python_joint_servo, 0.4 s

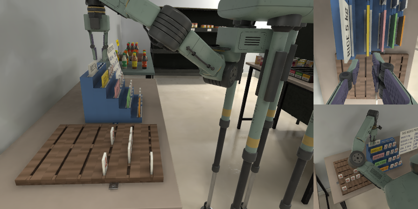R joints -46 116 70 86 64 109 42, 716 -22 273, 1 0 -100, -100 0 -1, 24. Torso joints 596. Base. Camera 540 790 400, -6 -92 -38, -100 6 3
arm.servo_j([-0.810, 2.026, 1.230, 1.498, 1.120, 1.905, 0.725])
arm.gripper.move(0.024)
torso.move(0.596)
base.move(0.000, 0.000, 0.000)

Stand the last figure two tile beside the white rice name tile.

arm.servo_j([-1.087, 1.900, 1.194, 1.791, 1.152, 1.846, 0.744])
